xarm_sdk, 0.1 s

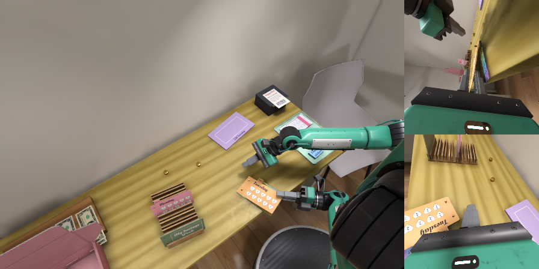R 490 70 73, 33 70 -64, 94 -18 29, 0. L 322 42 33, 74 67 -8, -8 -3 -100, 12. Base. Camera 134 478 983, 52 -31 -80, -59 -81 -6
right.set_servo_cartesian([490.0, 70.0, 73.5, 155.4, -45.6, 97.2])
right.set_gripper_position(0)
left.set_servo_cartesian([321.8, 42.0, 33.4, -94.6, 1.6, -48.1])
left.set_gripper_position(91)
base.move(0.0, 0.0, 0.0)

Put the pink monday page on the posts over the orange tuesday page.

right.set_servo_cartesian([489.9, 70.2, 73.5, 155.4, -45.6, 97.2])
left.set_servo_cartesian([317.2, 40.3, 33.7, -94.5, 1.6, -48.1])
